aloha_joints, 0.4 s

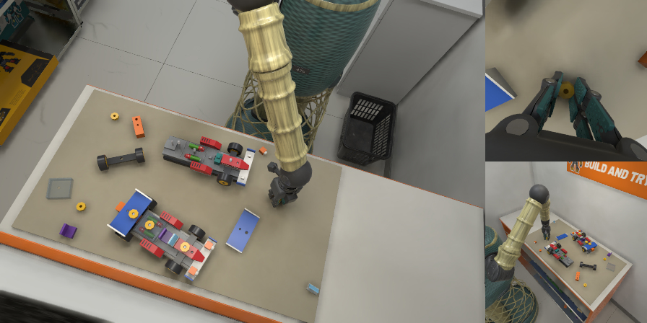R joints 137 -2 30 112 -36 -33 21, 628 42 31, 0 0 -100, -57 82 0, 23. Torso joints 603. Base. Camera 1020 -96 1083, -42 -1 -91, -26 96 11
[2.388, -0.039, 0.531, 1.961, -0.632, -0.584, 0.375, 0.20, 0.603, 0.000, 0.000, 0.000]

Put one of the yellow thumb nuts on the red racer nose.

[2.401, -0.026, 0.542, 1.964, -0.631, -0.603, 0.357, 0.00, 0.603, 0.000, 0.000, 0.000]
